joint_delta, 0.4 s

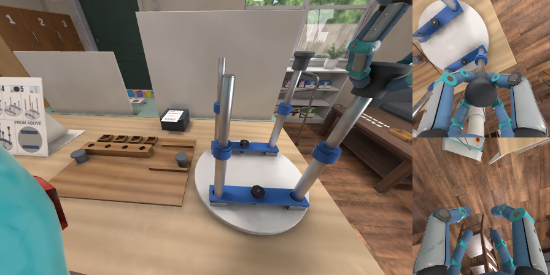R joints 53 106 -37 130 112 -90 73, 302 -399 1181, 1 0 -100, 87 -49 1, 46, tips 0 -30 123, 29 0 123, 0 29 123, -29 0 123. L joints 102 24 -83 81 -76 83 34, 445 -6 1124, 0 0 -100, 75 -66 0, 31, tips 0 22 122, 22 0 123, 0 -22 123, -22 0 123. Torso joints 559. Base. Head 38 36. Camera 145 54 1168, 64 50 -59, 62 -79 0

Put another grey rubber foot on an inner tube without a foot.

R500500500500500500500501t500500500i501500500m500501500r500500500 L488495492504489488507514t500509500i509500500m500491500r490500500
